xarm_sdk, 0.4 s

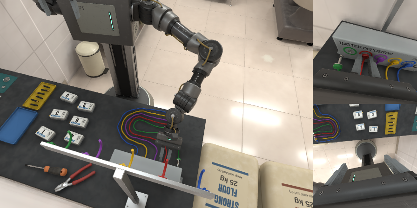R 314 -42 466, 0 0 -100, 0 -100 0, 110. L 708 422 57, 81 -12 -57, -14 -99 0, 18. Base. Camera 953 410 879, -55 -6 -83, -14 99 2
right.set_servo_cartesian([314.1, -42.5, 465.9, 180.0, 0.0, 0.0])
right.set_gripper_position(850)
left.set_servo_cartesian([708.5, 421.9, 57.1, 179.7, -55.0, -7.8])
left.set_gripper_position(142)
base.move(0.0, 0.0, 0.0)

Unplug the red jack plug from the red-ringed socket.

right.set_servo_cartesian([314.1, -42.7, 465.9, 180.0, 0.0, 0.0])
left.set_servo_cartesian([675.5, 428.9, 54.8, 179.8, -55.1, -7.9])
left.set_gripper_position(66)
base.move(0.3, 0.0, -0.1)
